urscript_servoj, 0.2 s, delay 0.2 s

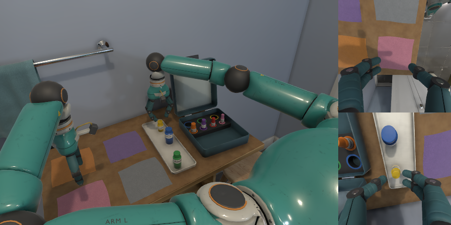R joints 134 20 -73 38 93 -99 -28, 638 43 85, 0 0 -100, 26 97 0, 34, tips 0 -26 145, 12 25 147, -12 25 147. L joints 118 104 -64 101 -73 104 -157, 472 419 140, 0 1 -100, -99 11 0, 59, tips 0 39 145, 12 -38 147, -12 -38 146. Torso joints 270. Camera -40 427 593, 71 -45 -54, -56 -83 -5
servoj([2.3466, 0.3499, -1.2702, 0.6558, 1.6208, -1.7344, -0.4846]) # right
rq_move(187) # right
set_thumb([0.000, -0.026, 0.145]) # right
set_index([0.012, 0.025, 0.147]) # right
set_middle([-0.012, 0.025, 0.147]) # right
servoj([2.0508, 1.8126, -1.1113, 1.7709, -1.2780, 1.8172, -2.7444]) # left
rq_move(135) # left
set_thumb([0.000, 0.039, 0.145]) # left
set_index([0.012, -0.038, 0.147]) # left
set_middle([-0.012, -0.038, 0.146]) # left
set_torso([0.270])

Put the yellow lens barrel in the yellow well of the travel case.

servoj([2.3159, 0.3708, -1.3111, 0.7217, 1.6355, -1.6788, -0.4500]) # right
servoj([2.0482, 1.8124, -1.1133, 1.7717, -1.2786, 1.8138, -2.7447]) # left
rq_move(134) # left
set_torso([0.271])
